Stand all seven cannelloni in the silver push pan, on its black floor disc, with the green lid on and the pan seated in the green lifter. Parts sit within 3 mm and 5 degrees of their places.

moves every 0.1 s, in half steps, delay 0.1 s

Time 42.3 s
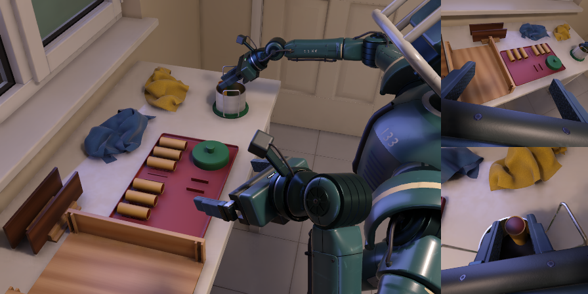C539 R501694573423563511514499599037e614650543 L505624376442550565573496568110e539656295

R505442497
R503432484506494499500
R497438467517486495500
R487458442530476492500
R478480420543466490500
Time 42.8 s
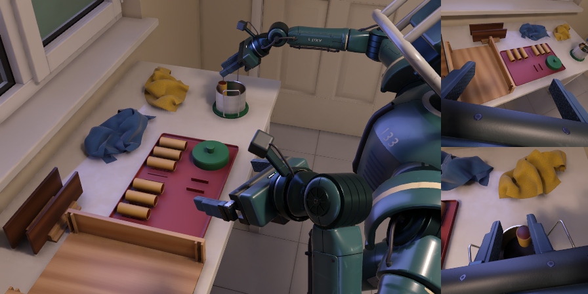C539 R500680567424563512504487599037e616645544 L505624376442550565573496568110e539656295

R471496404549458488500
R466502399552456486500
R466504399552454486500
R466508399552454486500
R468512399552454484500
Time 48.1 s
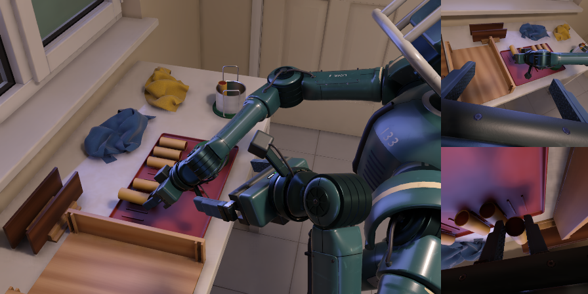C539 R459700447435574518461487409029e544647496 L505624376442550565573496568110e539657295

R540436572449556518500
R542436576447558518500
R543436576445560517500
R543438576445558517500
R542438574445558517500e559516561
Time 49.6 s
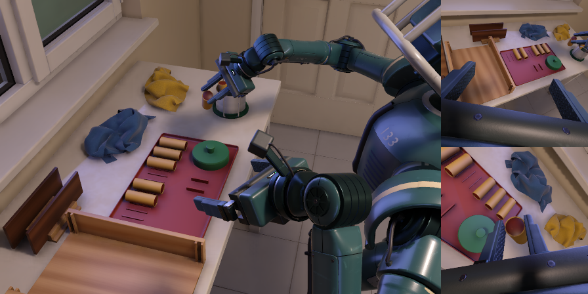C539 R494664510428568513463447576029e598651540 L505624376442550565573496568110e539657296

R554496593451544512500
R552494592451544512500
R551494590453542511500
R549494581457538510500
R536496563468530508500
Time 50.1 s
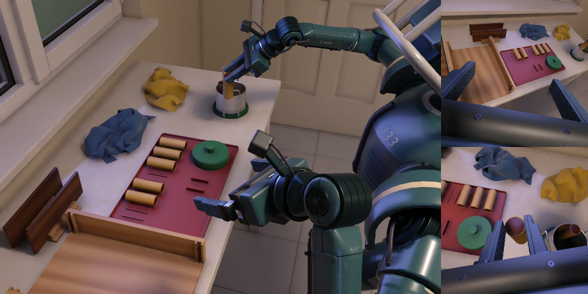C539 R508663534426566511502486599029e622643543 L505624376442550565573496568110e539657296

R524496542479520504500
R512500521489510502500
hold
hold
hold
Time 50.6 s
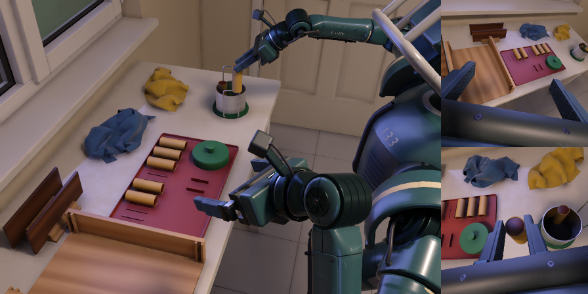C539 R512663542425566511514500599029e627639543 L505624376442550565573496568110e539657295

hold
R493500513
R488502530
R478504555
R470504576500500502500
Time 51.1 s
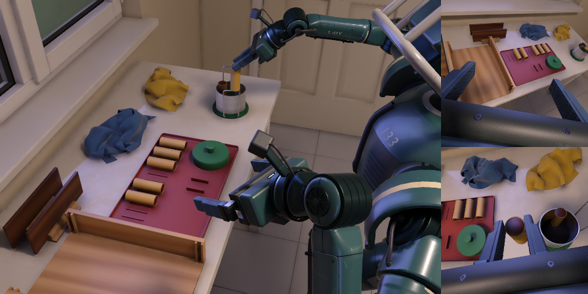C539 R509664548425566511514500599029e625641543 L505624376442550565573496568110e539657295

R467506583
R469512579
R480524557
R489536534
R497548514
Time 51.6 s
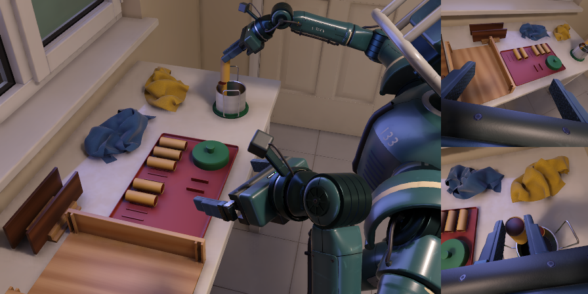C539 R502668564425565510514501599029e616647543 L505624376442550565573496568110e539657295

R499552504e506504499
R500556502
R498556502
R493560503
R491558502
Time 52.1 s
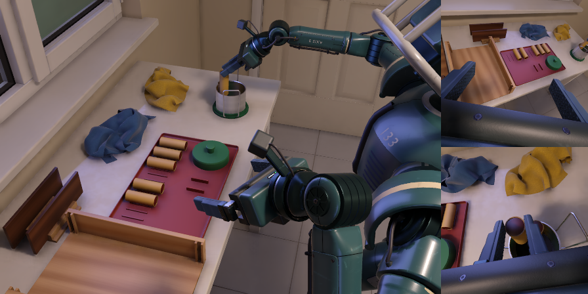C539 R502682565425565510514501599029e617649543 L505624376442550565573496568110e539656295

R493550503
R498540502
R500524500
R500516500
hold
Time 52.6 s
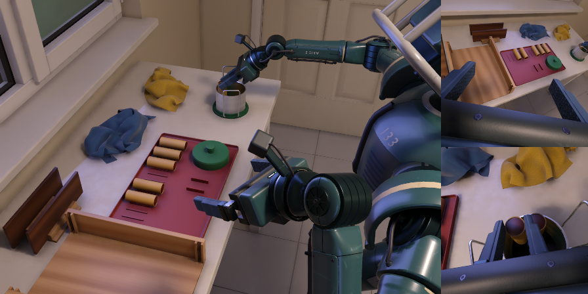C539 R500692566425565510514501599029e615653542 L505624376442550565573496568110e539656295

R500502500
hold
hold
R500500500500500500510
R500500500500500500508
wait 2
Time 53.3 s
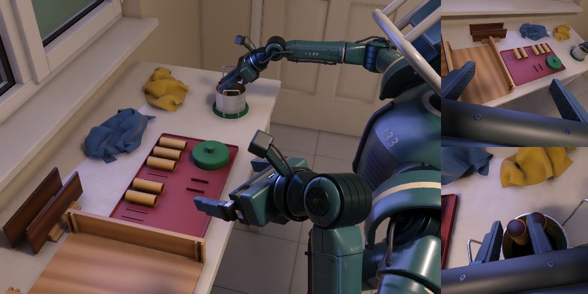C539 R500693566425565510514501599037e615654542 L505624376442550565573496568110e539656295

R500494500
R500484500
R502466498502500500500
R504448493504496501500
R501444476513488497500
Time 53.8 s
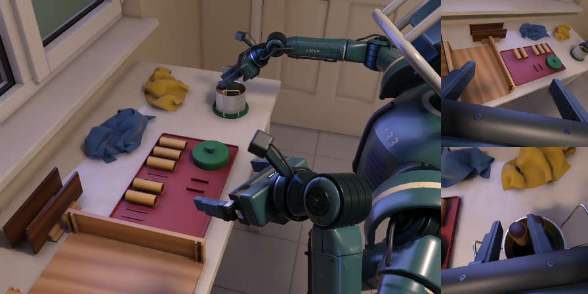C539 R501688565425565511514500599037e616652542 L505624376442550565573496568110e539656295

R491454453528476493500
R482472431543464490500
R471490412554454487500
R465500401560448486500
R464504399560446484500
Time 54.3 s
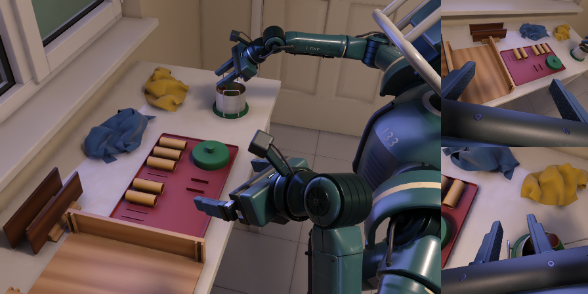C539 R497679549426567512484466592037e614650543 L505624376442550565573496568110e539656295

R465506401560446484500
R465512401560444484500
R465516401558444485500
R465520401556444485500
R467520401557446483500e431506480
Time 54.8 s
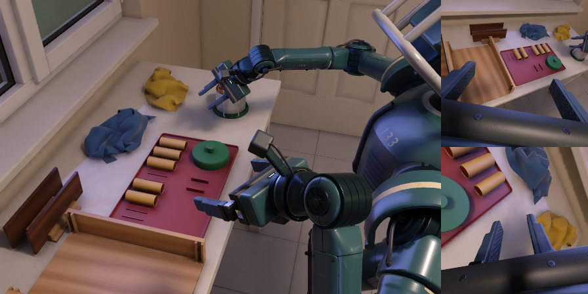C539 R487683520429569514438430536037e597656539 L505624376442550565573496568110e539656295

R465520401557444483500e427500477
R465520401557444483500
R467522403555444483500
R467520401555442483500
R465520401555442483500
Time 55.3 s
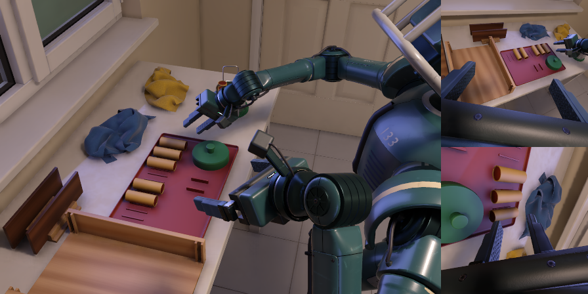C539 R479688494432572516429440464037e577656531 L505624376442550565573496568110e539656295

R465520401555442483500
R466520399553442480500
R467520401553442480500
R467520401551442482500
R468526408544450485500
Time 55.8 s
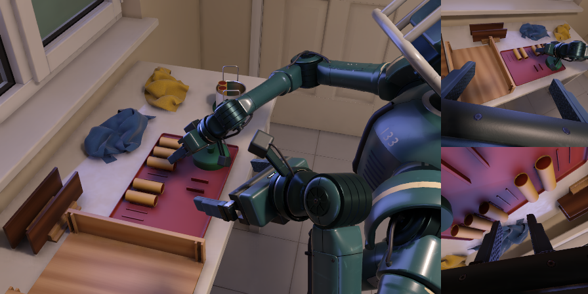C539 R470693468435574517456482412037e557651515 L505624376442550565573496568110e539656295

R471534414531462488500
R478536430520476492500
R485530452
R493520474
hold
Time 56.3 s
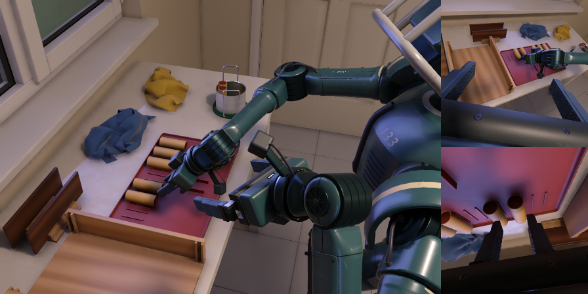C539 R465701453437575518473501404037e548651502 L505624376442550565573496568110e539656295

hold
hold
R494510501500498500500
R489522504
R484536507
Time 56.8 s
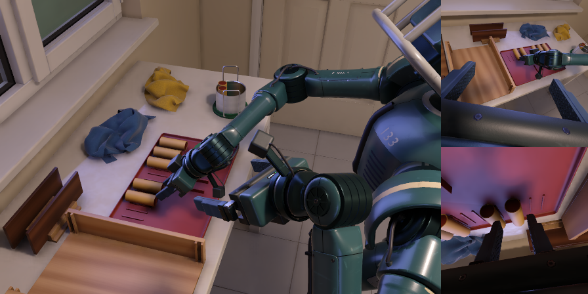C539 R464703453436575518474500403037e547653500 L505624376442550565573496568110e539657295

R480544506
R480542506
R483534503500498500500
R489524504
R494516501
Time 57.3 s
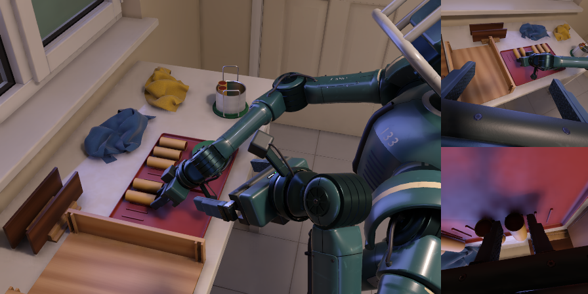C539 R459713454436575517475500403037e547657496 L505624376442550565573496568110e539657295

hold
hold
R500500502
R500500502500500500483
hold
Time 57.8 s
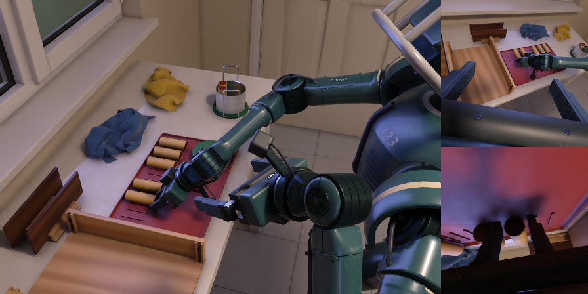C539 R459714454436575517475500403035e547657496 L505624376442550565573496568110e539657295

hold
hold
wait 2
R500488500
R500476500498502502500
R503456507495506503500
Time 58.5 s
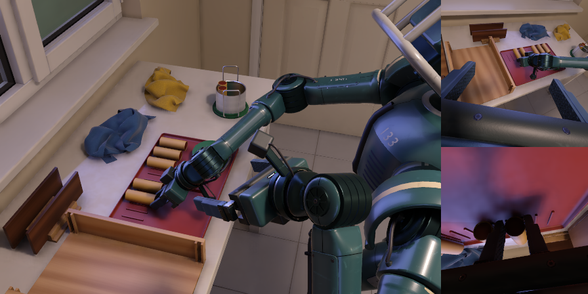C539 R459711454436575517474500403029e547656497 L505624376442550565573496568110e539657295

R507440514489512504500
R518428532476528509500
R529430549463544513500
R538430563452556517500
R541432568445562517500e552512566
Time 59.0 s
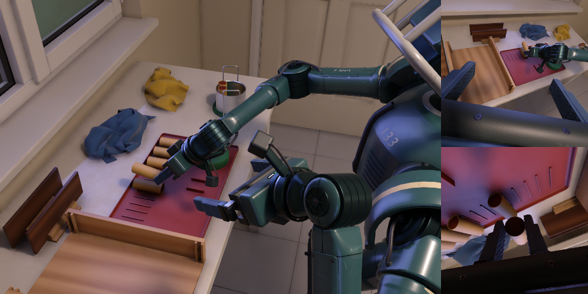C539 R464696462435574516453477415029e551653506 L505624376442550565573496568110e539657295

R542432572443564519500e557516563
R542432572443564519500
R542432572441562518500
R542432572441562518500
R544434572439562518500
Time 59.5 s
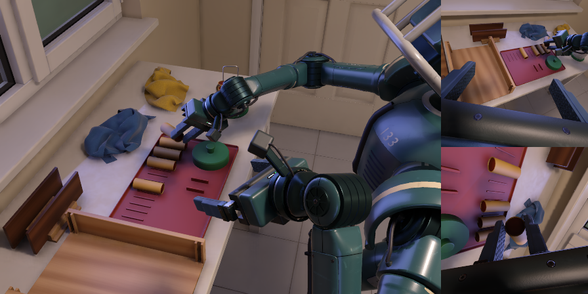C539 R476676482431571515427434482029e568655524 L505624376442550565573496568110e539657295

R544438574441560517500
R547454577442558515500
R551468582444556515500
R554482587446554515500
R555490591446552515500
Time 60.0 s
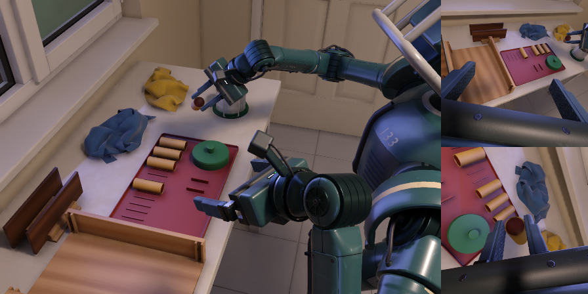C539 R489665503429569513447435554029e586657535 L505624376442550565573496568110e539657295

R557494591446552515500
R557494591446550513500
R557494591446550513500
R557494591446548513500
R554494587449546512500
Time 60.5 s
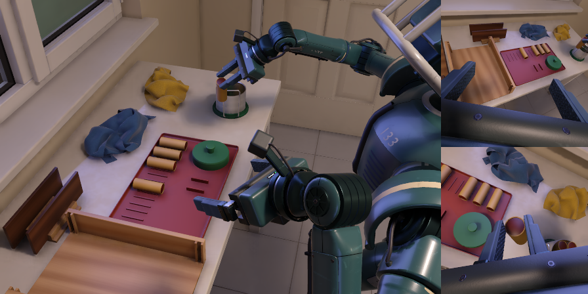C539 R503664527426566511488470595029e612653542 L505624376442550565573496568110e539657295

R549494580451544510500
R538496563462534508500
R526496542476522505500
R512498521489510502500
hold
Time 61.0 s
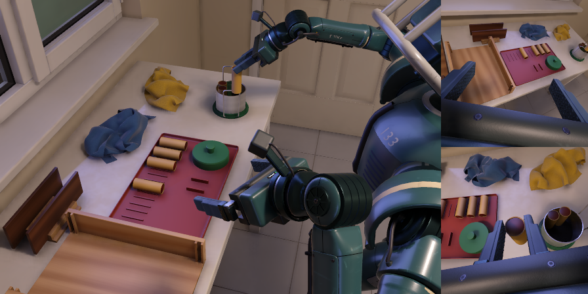C539 R512663542425565511514499599029e626644543 L505624376442550565573496568110e539657295

hold
R500500498500500500500
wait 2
R497502516
R495502534500500502500
R492502560
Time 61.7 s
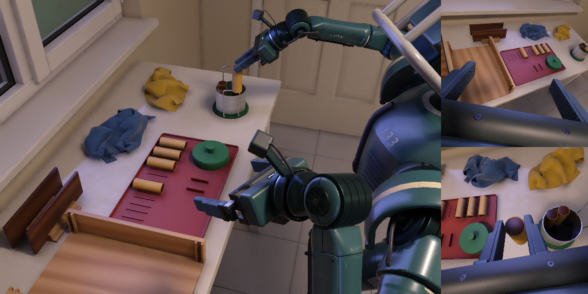C539 R512663543425565511514500599029e626644543 L505624376442550565573496568110e539657295

R492504580
R489512582502500502500
R492520570
R495532544
R500544520
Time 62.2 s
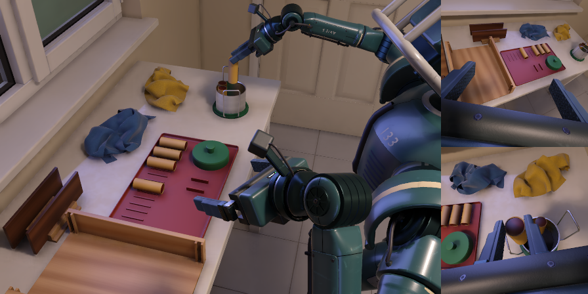C539 R509666560424564510514500599029e623648543 L505624376442550565573496568110e539657295

R501554506
R500556500
R498558498
R496562497
R495562495
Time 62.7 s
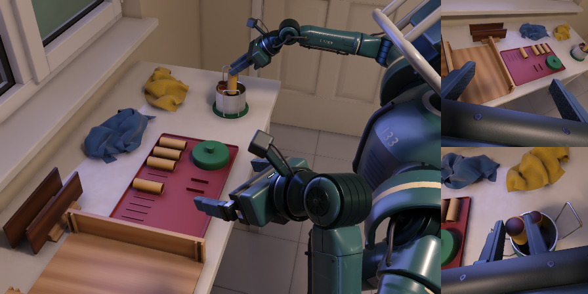C539 R508681563424564511514500599029e624652542 L505624376442550565573496568110e539657295

R495560495
R497550495
R498538498
R498526500
R500516500
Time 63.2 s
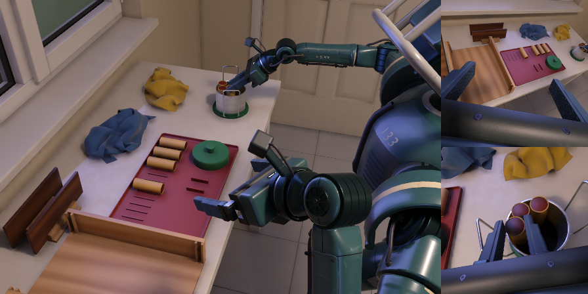C539 R507693562424564511514500599029e623656541 L505624376442550565573496568110e539657295

R500508500
hold
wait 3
R502500500
hold
R502500500500500498510
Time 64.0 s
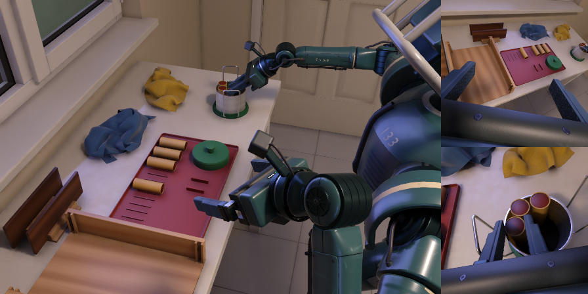C539 R507695562424564511514500599029e623656540 L505624376442550565573496568110e539657295

R500500500500500498508
hold
hold
R500498502
R500490500
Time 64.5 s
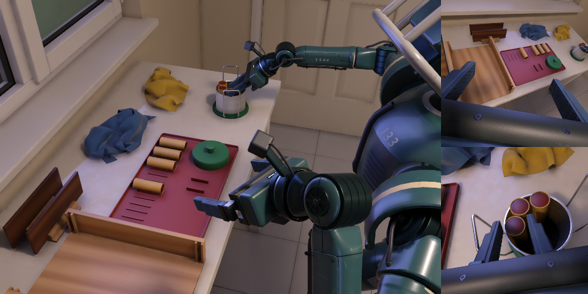C539 R507695562424565511514500599037e623656540 L505624376442550565573496568110e539657295

R502476500
R504452499502500500500
R504436493504496499500
R497438473517486497500
R487450454532472492500
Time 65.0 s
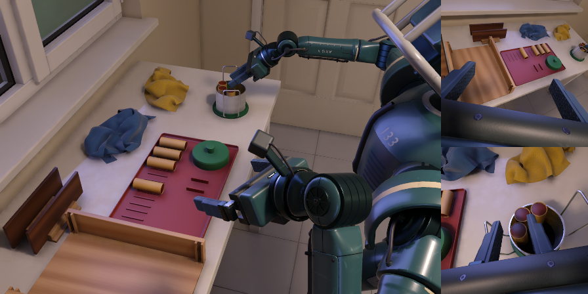C539 R508683560424564511510494599037e624652542 L505624376442550565573496568110e539657295

R474472429549458488500
R463490413562448484500
R459502404567440483500
R457504403569438482500
R457510403567438481500
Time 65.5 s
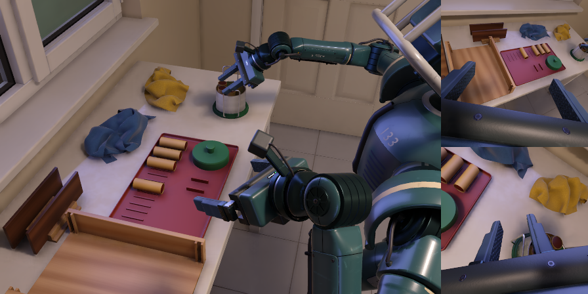C539 R499680538427567513463445575037e613657541 L505624376442550565573496568110e539656295

R457514403567438481500
R459520404565436481500
R458522406565436481500
R459526404563436480500
R459526404563436480500
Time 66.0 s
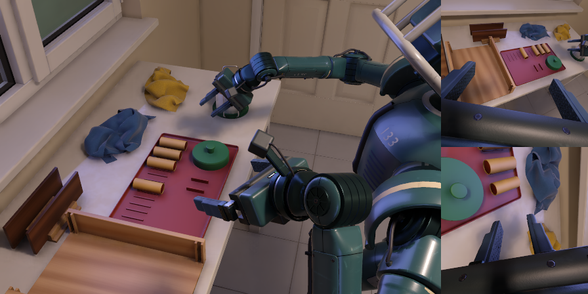C539 R489685512431570515429430501037e594662536 L505624376442550565573496568110e539656295

R459524404563434480500
R459524404561434480500
R458524406559434480500
R458524406559434480500
R458524406559434480500
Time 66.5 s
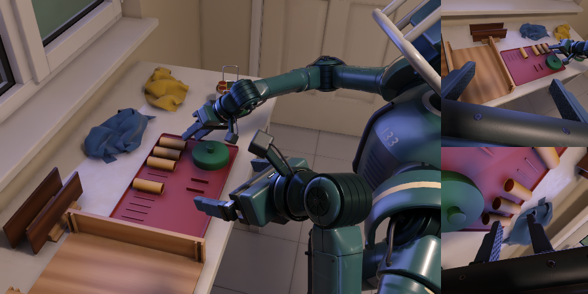C539 R479690490434573516438458433037e577661528 L505624376442550565573496568110e539656295

R460526406555436481500
R463532413544448485500
R467538422529464488500
R475536442516482493500
R485526464
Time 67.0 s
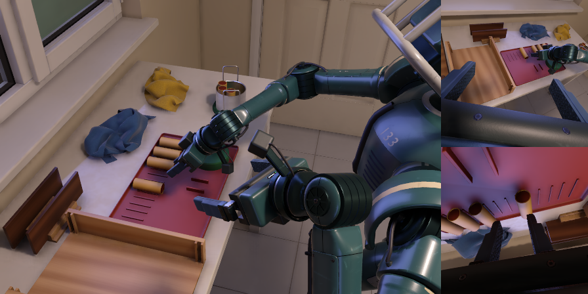C539 R469699467437576517473499404037e558658513 L505624376442550565573496568110e539656295

R495514485
R499504496
hold
hold
R496510501
R489522504500498500500
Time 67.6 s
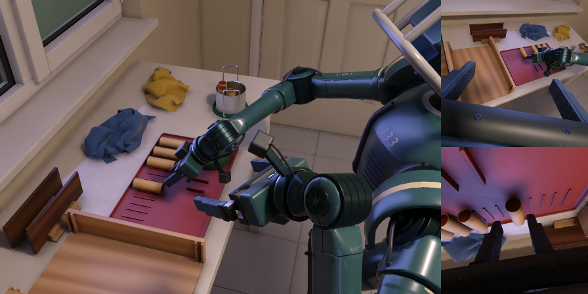C539 R468702464437575517474500404037e555659509 L505624376442550565573496568110e539657295

R483536505
R478544506
R480544506
R485534505
R489524502
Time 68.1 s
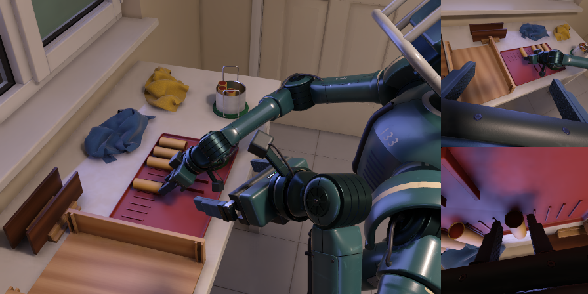C539 R463712465437576517475500403037e554663505 L505624376442550565573496568110e539657295

R494514501
R498506502
hold
hold
R500500500500500500483
hold
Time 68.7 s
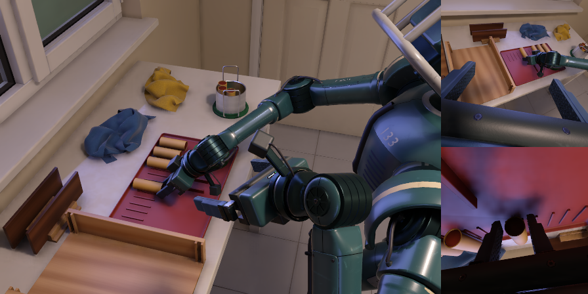C539 R462713465437576517475500403037e554663505 L505624376442550565573496568110e539657295

hold
hold
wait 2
R500488500
R500476500
R503454505495506503500
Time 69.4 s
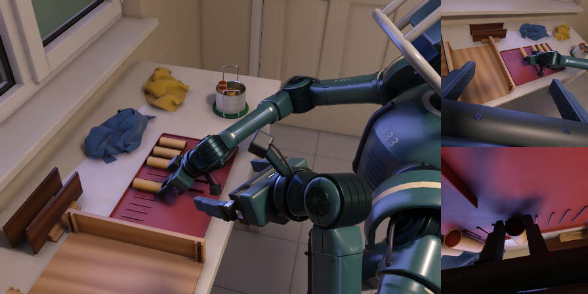C539 R462712465437576517475500403029e554662505 L505624376442550565573496568110e539657295

R507438514487516505500
R518428532471532510500e521494535
R529426547458548514500e536504544
R539428559449560518500
R542426564443566521500
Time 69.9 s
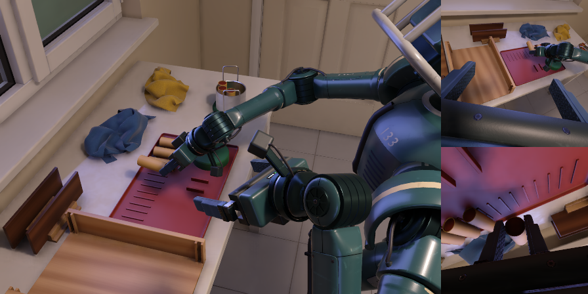C539 R467695473435574516451475417029e561661515 L505624376442550565573496568110e539657296

R544428566439568520500
R543426568437568520500
R543424568437568520500
R544426566437568520500
R545434569437566520500e550512527
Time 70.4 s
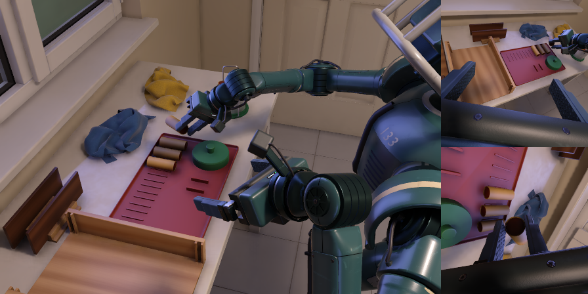C539 R478675490431571515427433484029e574663526 L505624376442550565573496568110e539657296

R548444573437564520500e554516525
R553464580437562518500
R556478585437560518500
R558488587440558516500
R561492588438558516500
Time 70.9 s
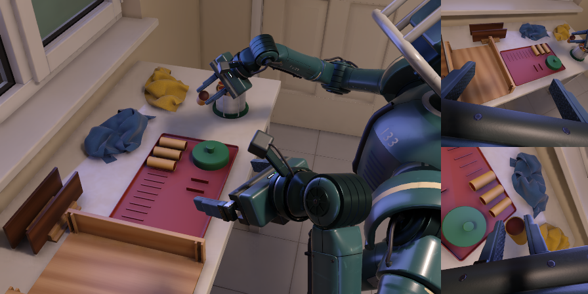C539 R492665511428568513451437561029e592666533 L505624376442550565573496568110e539656295

R561494588438558516500e587510516
R559494588438556516500e582510509
R558494587440552514500e576506506
R553494580444548513500e565506501
R540496561457538510500
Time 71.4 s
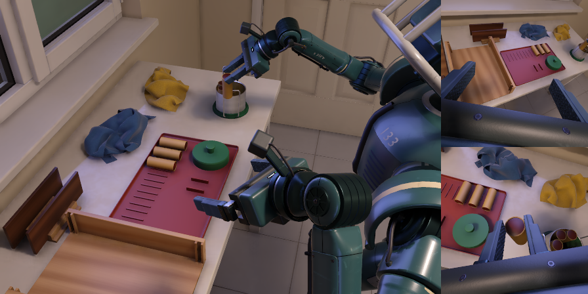C539 R506664532425566511494477597029e610668536 L505624376442550565573496568110e539657295

R527498538472526507500
R512498519487512501500
hold
hold
R500500500
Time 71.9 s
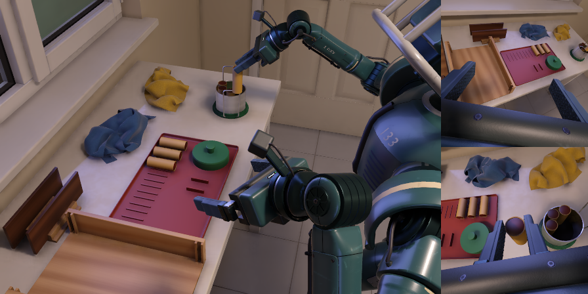C539 R512663542425565510514500599029e617669536 L505624376442550565573496568110e539657295

R500500502
R499500514
R498500530500500502500
R495500554
R495502574
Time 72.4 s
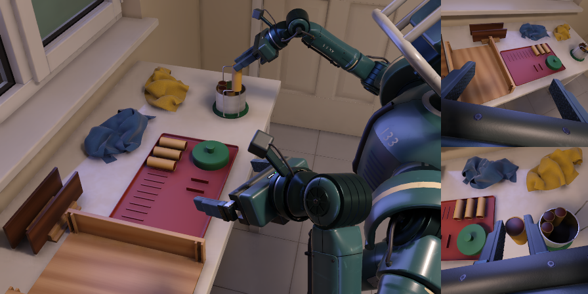C539 R512663548424564510514501599029e617668536 L505624376442550565573496568110e539656295

R494502589
R493504594502502500500
R493504593502502502500
R493508584
R495518562
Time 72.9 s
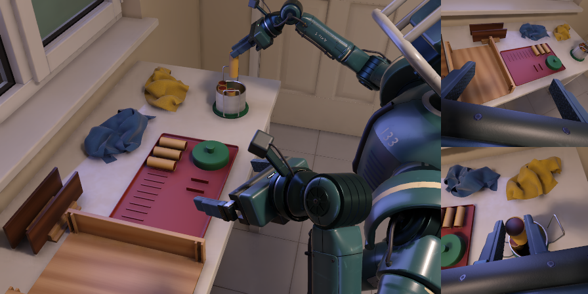C539 R509665571424564510514500599029e612665538 L505624376442550565573496568110e539657295

R498530538e487510495
R500540518
R501548506
R500550500
R500552500
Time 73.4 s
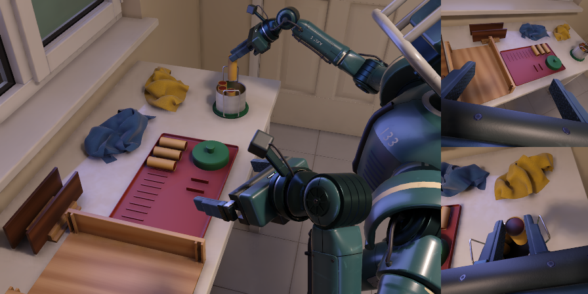C539 R509675577424564511514500599029e612669536 L505624376442550565573496568110e539657295

R498556502
R495558503
R495558505
R495552505
R497544504
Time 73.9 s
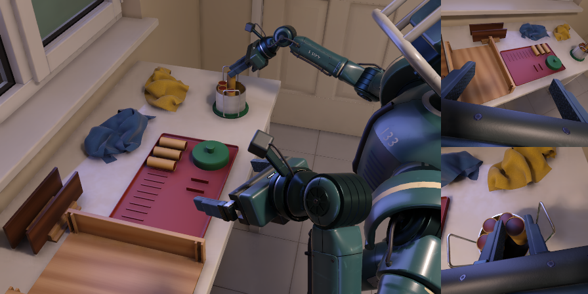C539 R508690578424564511514500599029e612673533 L505624376442550565573496568110e539656295

R500534502
R500524500
R500514500
R500506500
hold
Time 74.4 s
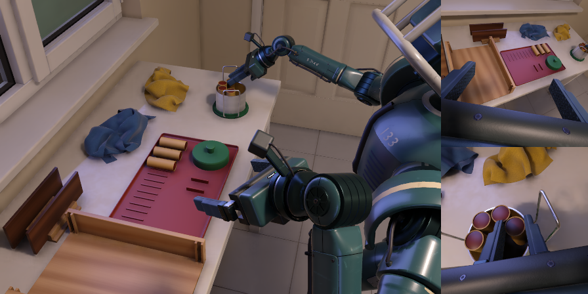C539 R507695578423563511514500599029e612675532 L505624376442550565573496568110e539656295

hold
R500504500500500500510
R500504500500500500508
hold
R500498500
R500492500
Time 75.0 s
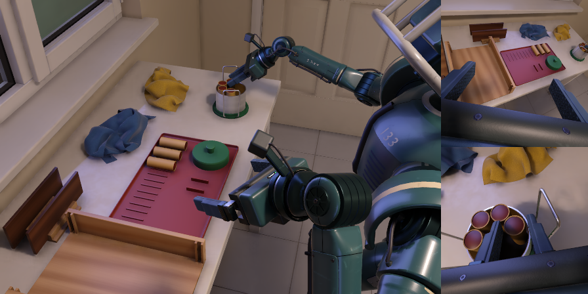C539 R507696578423563511514500599037e612675532 L505624376442550565573496568110e539657295

R500484500
R502466498e497492505
R505444497502498498500e500484508
R501432486511492496500
R496438469524480495500
